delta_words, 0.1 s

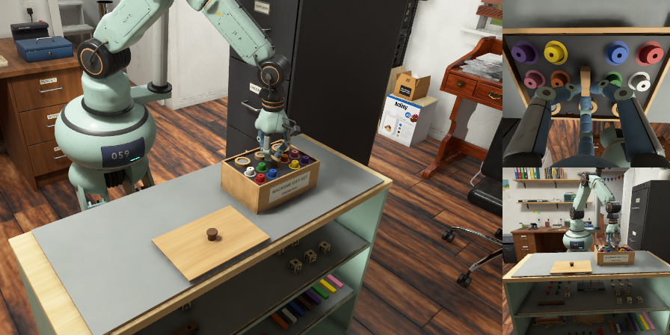R 94 589 1043, 5 100 0, -98 5 -18, 11, tips 0 -15 146, 12 6 146, -11 5 145. Base. Camera 1506, 3 52 85, 100 -6 0

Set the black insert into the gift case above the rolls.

R down 12 tipaway 0 close 11t502520488i481481483m510492494 B500500500
